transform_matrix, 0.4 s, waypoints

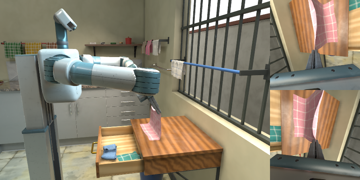R 606 -115 999, 50 -1 -86, 86 0 50, 2. L 606 113 1010, 50 0 -87, -87 0 -50, 2. Base. Camera 303 -1086 1372, 15 96 -23, 99 -16 -1
right matrix: 0.004 0.865 0.503 0.606 1.000 -0.001 -0.007 -0.115 -0.006 0.503 -0.865 0.999; gripper: 0.002
left matrix: -0.001 -0.868 0.497 0.606 -1.000 0.002 0.002 0.113 -0.003 -0.497 -0.868 1.010; gripper: 0.002
base: 0.000 0.000 0.000

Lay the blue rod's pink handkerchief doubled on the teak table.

right matrix: 0.004 0.864 0.504 0.679 1.000 -0.001 -0.006 -0.116 -0.005 0.504 -0.864 0.930; gripper: 0.000
left matrix: -0.001 -0.867 0.498 0.680 -1.000 0.002 0.001 0.113 -0.002 -0.498 -0.867 0.940; gripper: 0.000
